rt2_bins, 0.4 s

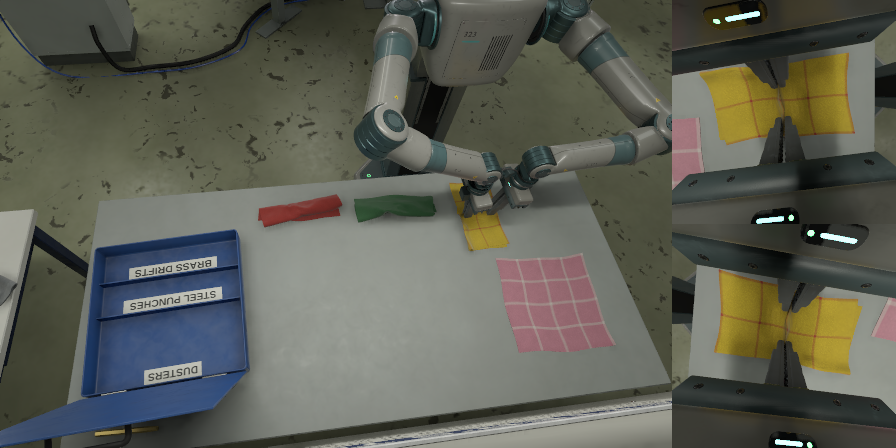R 496 -33 895, -1 14 -99, 100 6 0, 2. L 492 46 896, 1 -14 -99, -100 -5 0, 5. Base. Camera 1074 -565 2045, -45 8 -89, 11 99 4

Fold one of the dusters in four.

0 128 128 128 128 128 128 254 128 128 128 128 128 128 255 128 128 128
